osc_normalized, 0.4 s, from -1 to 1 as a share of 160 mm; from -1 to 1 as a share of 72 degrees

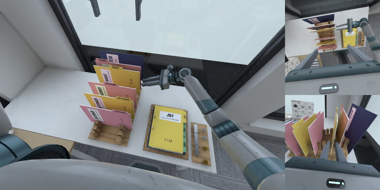R 632 110 230, -2 91 -42, 100 0 -5, 23. L 538 183 656, 0 0 -100, 0 -100 0, 128. Base. Head 12 54. Camera 128 15 818, 57 12 -82, 20 -98 0

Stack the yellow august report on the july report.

[0.017, 0.236, -0.102, 0.000, 0.000, 0.000, 0.64, 0.002, 0.002, -0.001, 0.000, 0.000, 0.000, -1.00, 0.000, 0.000, 0.000, 0.000, 0.000]
